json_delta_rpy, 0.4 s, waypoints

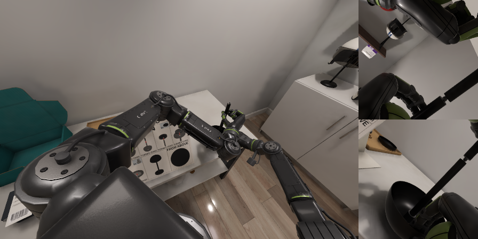R 571 68 50, 9 35 -93, 25 90 37, 0, tips 15 38 124, 23 50 125, 7 52 126, -10 43 56, -22 41 51. L 589 137 242, 63 78 -2, -77 63 3, 9, tips 16 -33 124, 23 -57 125, 7 -57 125, -10 -43 56, -22 -42 51. Base. Head 37 46. Camera 89 49 673, 55 41 -73, 60 -80 0

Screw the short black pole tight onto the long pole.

{"right": {"position": {"x": 0.0, "y": -0.1, "z": 0.3}, "grip": 0.01, "thumb": {"thumb_x": 2.7, "thumb_y": 11.9, "thumb_z": -4.7}, "index": {"index_x": -1.5, "index_y": -6.2, "index_z": -2.6}, "middle": {"middle_x": -1.4, "middle_y": -5.9, "middle_z": -2.5}, "ring": {"ring_x": -0.3, "ring_y": -0.5, "ring_z": -0.5}, "little": {"little_x": 0.4, "little_y": 0.0, "little_z": 0.0}}, "left": {"position": {"x": -0.5, "y": 0.1, "z": -4.9}, "rotation": {"roll": -0.1, "pitch": 0.0, "yaw": 0.0}, "grip": 0.00, "thumb": {"thumb_x": 0.3, "thumb_y": -12.9, "thumb_z": -3.9}, "index": {"index_x": -1.4, "index_y": 6.2, "index_z": -2.1}, "middle": {"middle_x": -0.5, "middle_y": 6.9, "middle_z": -3.2}, "ring": {"ring_x": -0.3, "ring_y": 0.6, "ring_z": -0.1}, "little": {"little_x": 0.4, "little_y": 0.0, "little_z": -0.1}}}
